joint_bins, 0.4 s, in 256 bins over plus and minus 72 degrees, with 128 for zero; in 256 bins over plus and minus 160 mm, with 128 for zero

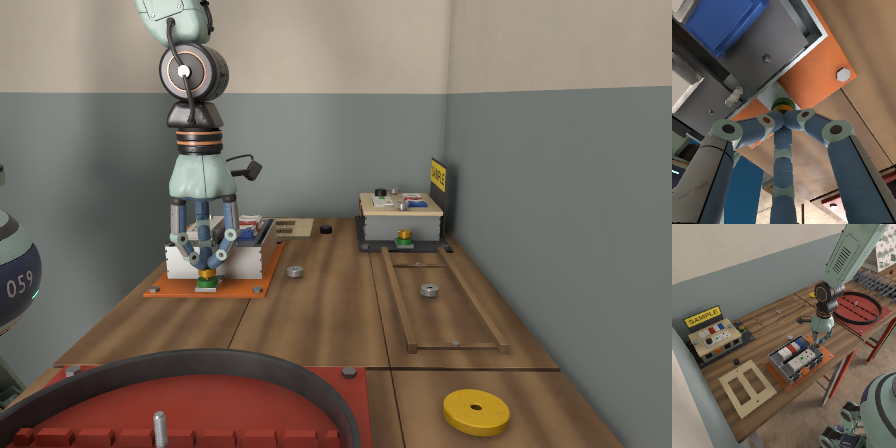R joints 4 23 132 3 18 69, 339 -22 50, 0 1 -100, 24 -97 -1, 1, tips 0 -9 146, 7 3 146, -8 3 146. Torso joints 288. Base. Camera 464 -718 271, 8 97 -24, 100 -8 0

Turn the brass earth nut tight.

128 128 128 127 128 219 0 128 129 128 127 129 129 131 130 129 128 128 128 128
